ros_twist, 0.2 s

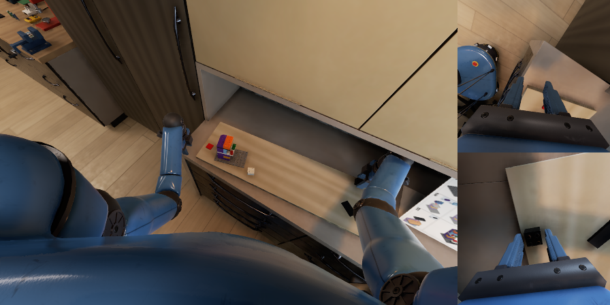R 551 -519 793, 0 0 -100, -98 22 0, 45. L 517 332 823, 8 -2 -100, 100 0 8, 41. Base. Camera 96 16 1596, 50 12 -86, 23 -97 0

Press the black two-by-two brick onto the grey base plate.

right_twist: {linear: {x: 0.000, y: 0.001, z: -0.029}, angular: {x: 0.00, y: 0.00, z: 0.00}}
right_gripper: {position: 0.045}
left_twist: {linear: {x: 0.000, y: 0.000, z: 0.000}, angular: {x: 0.00, y: 0.00, z: 0.00}}
left_gripper: {position: 0.041}
cmd_vel: {linear: {x: 0.000, y: 0.000}, angular: {z: 0.00}}
